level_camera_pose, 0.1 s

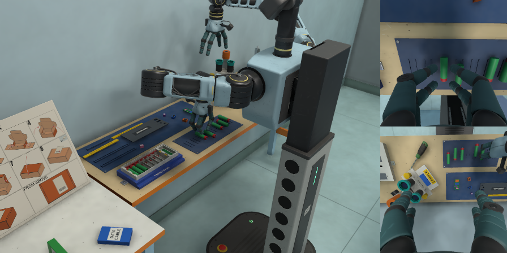R 126 584 1685, 0 100 0, -66 0 -75, 112, tips 19 -66 131, 19 66 131, -19 66 131, -19 -66 131. L 76 854 1435, 0 100 0, 66 0 75, 21, tips 19 19 131, 19 -19 131, -19 -19 131, -19 19 131. Base. Camera 901, 2 51 86, 100 -3 0
R532646671500600500434500425112t500500500i500500500m500500500r500500500 L519713609500600500566500575021t500500500i500500500m500500500r500500500 B500500500

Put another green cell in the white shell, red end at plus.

L519719609500600500566500575022r500499500
